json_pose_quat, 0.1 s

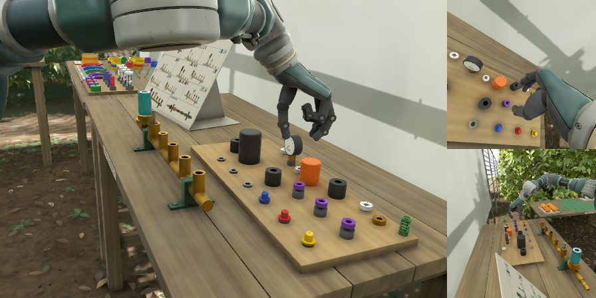R 585 -271 147, -1 0 -100, 95 -32 -1, 42, tips 15 19 124, 24 75 125, 6 75 125, -10 40 66, -21 39 60. Base. Camera 94 -815 369, 48 81 -34, 87 -49 4
{"arm": {"position": [0.585, -0.271, 0.147], "rotation": [0.002, -0.813, -0.583, 0.006], "gripper": 0.042, "thumb": [0.015, 0.019, 0.124], "index": [0.024, 0.075, 0.125], "middle": [0.006, 0.075, 0.125], "ring": [-0.010, 0.040, 0.066], "little": [-0.021, 0.039, 0.060]}, "base": [0.000, 0.000, 0.000]}

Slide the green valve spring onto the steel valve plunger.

{"arm": {"position": [0.603, -0.322, 0.137], "rotation": [0.003, -0.827, -0.562, 0.006], "thumb": [0.016, 0.018, 0.124], "ring": [-0.010, 0.040, 0.065]}}
